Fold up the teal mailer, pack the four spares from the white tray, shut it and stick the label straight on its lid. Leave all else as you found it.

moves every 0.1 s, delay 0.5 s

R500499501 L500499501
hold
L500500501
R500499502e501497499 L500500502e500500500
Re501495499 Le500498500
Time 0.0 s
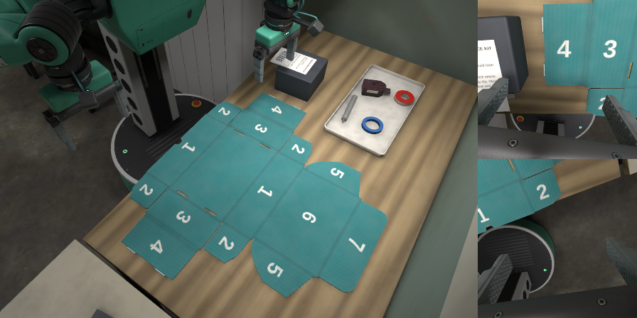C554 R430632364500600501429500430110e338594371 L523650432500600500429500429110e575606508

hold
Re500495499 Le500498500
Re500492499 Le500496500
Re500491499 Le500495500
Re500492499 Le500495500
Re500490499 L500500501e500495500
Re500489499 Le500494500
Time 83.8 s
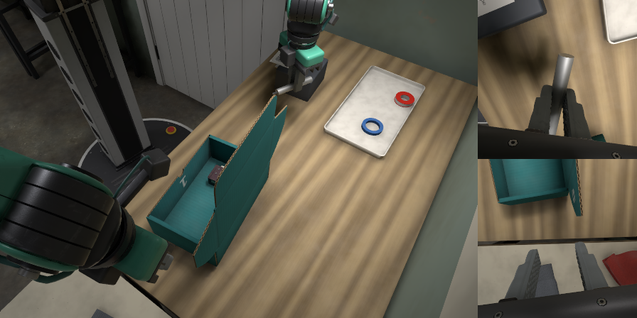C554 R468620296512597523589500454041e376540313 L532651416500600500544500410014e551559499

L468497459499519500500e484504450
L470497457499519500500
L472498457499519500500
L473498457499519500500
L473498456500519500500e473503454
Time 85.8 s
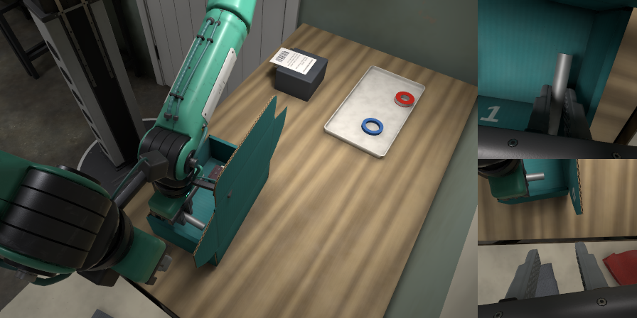C554 R468621296512597523589500454041e376540313 L472668334499600501453500412015e499577416

hold
R500499501 L499503504501500501515
L499503504
hold
hold
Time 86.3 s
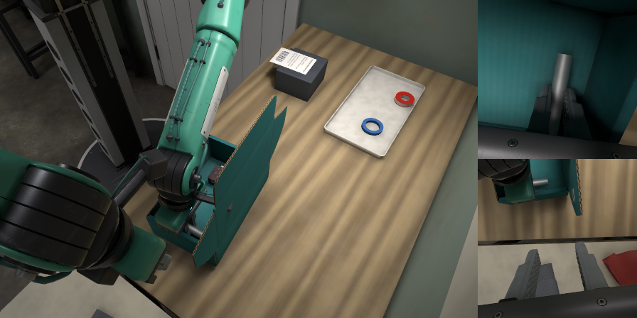C554 R468620296512597523589500454041e376540313 L472678334501600499453500412014e493583416

L500494502
L500476502
L501457502
L503447504e527471501
L504448509e528470503
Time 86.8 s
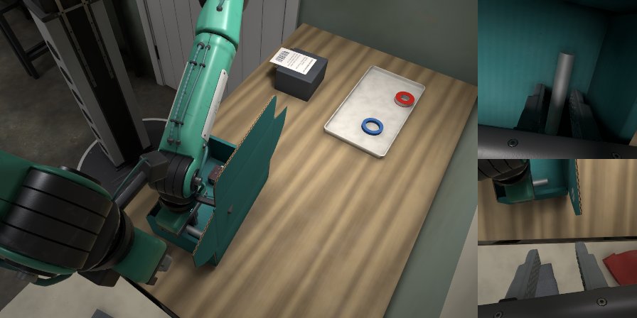C554 R468621296512597523589500454041e376540313 L472680334500600500453500412029e492584416

L510458521e534475512
L517470534
L523481543
L526489546500500500500
L526495548e536492534
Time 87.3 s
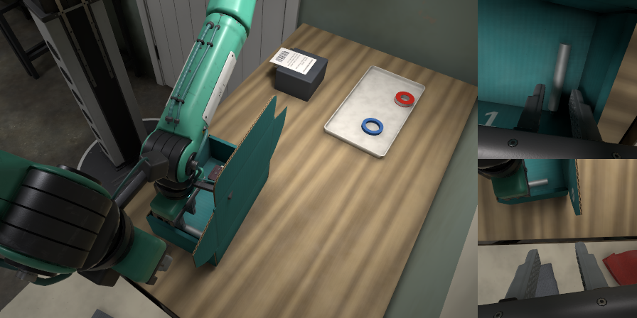C554 R468620296512597523589500454041e376540313 L472665334500600500453500412029e501576417

L526497548
L526498547500500499500
L526500548499500498504
L527501547499500497500e525493539
L528502546499500497504e522491538
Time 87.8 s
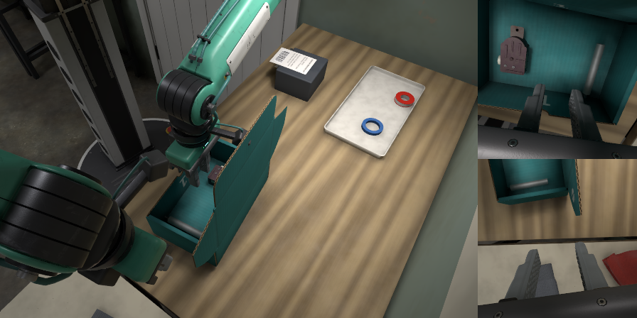C554 R468620296512597523589500454041e376540313 L482650352500600499453500412029e523566430

L529501544499500498500e520492540
L531501542499500498504e518494543
L534502541499500498500e515494543
L536503539499500497505e513493543
L538503537499500497500e510494542
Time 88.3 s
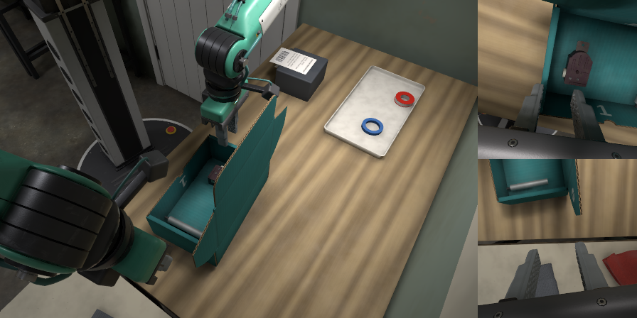C554 R468621296512597523589500454041e376540313 L494650374502600498453499412033e540562452

L539503534499500498504e508493541
L542503531499500498500
L543503529499500497504
L545504527499500497500
L546504524499500497504e501493529
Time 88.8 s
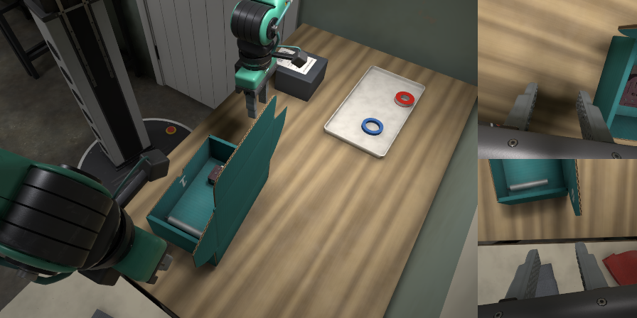C554 R468620296512597523589500454041e376540313 L513651399508600495453500412046e550558476

L548504521499499497500e500493523
L548504519499499497505e499496520
L548505519499500497500e499497516
L549504517498500497504
L549503515498500497500
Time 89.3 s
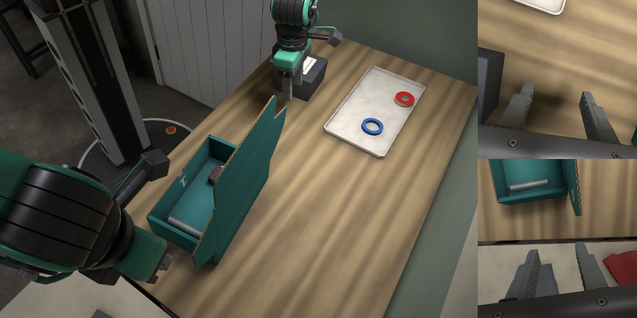C554 R468620296512597523589500454041e376540313 L536653416512599493452500412054e552554499

L549504515499500497504
L549505515499500498500
L550505514499500497500e500501498
L550504514498500497500
L549503513498500497500
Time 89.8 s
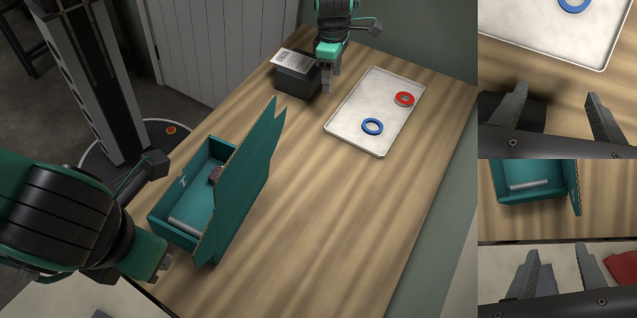C554 R468621296512597523589500454041e376540313 L563656427517598491453500412067e552552511

L550504514499500497500
L546504513499500497500
L528502509
L508500503
hold
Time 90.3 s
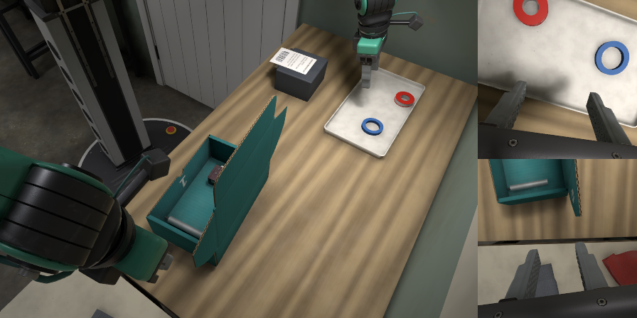C554 R468620296512597522589500454041e376540313 L591659435521597489453500412071e551553513

hold
hold
hold
L498498500
hold
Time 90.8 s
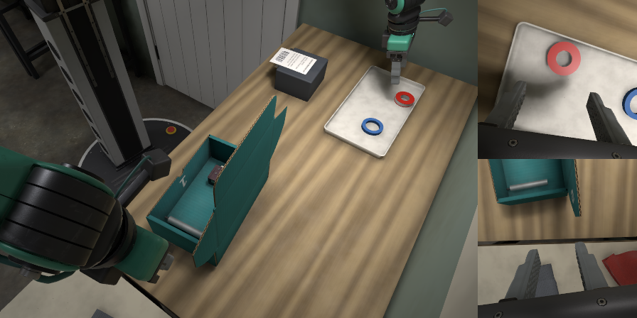C554 R468620296512597522589500454041e376540313 L609661441524596487453500412071e551556511

hold
L499498500
hold
L501500498
L511510491e501510475
L521521483
L520529484
L512532490
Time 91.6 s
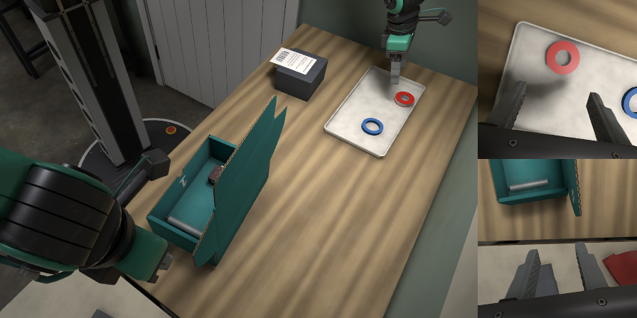C554 R468620296512597523589500454041e376540313 L609661440524596487453500412071e551556511

L505528497
L500520501
L499510502
hold
L498499500
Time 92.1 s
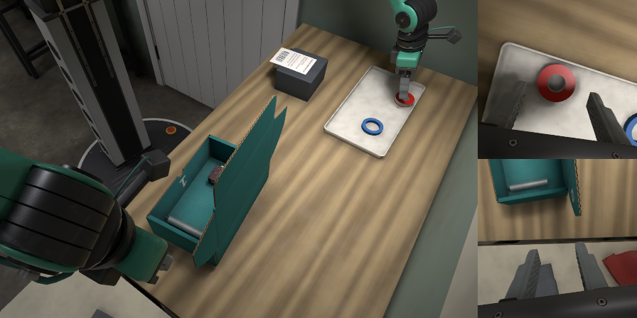C554 R468621296512597523589500454041e376540313 L617671434524596487453500412071e550563499

L498499500500500500476
hold
hold
hold
L499495500
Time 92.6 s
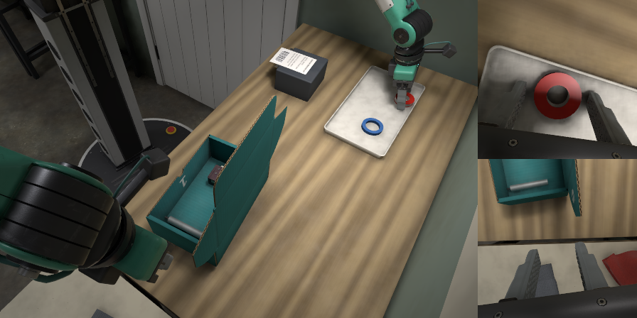C554 R468620296512597522589500454041e376540313 L618679434524596487453500412071e548572492

L499482500500500500495
L499466501e508477510
L498459501
L498461501
L498476501
L499491500
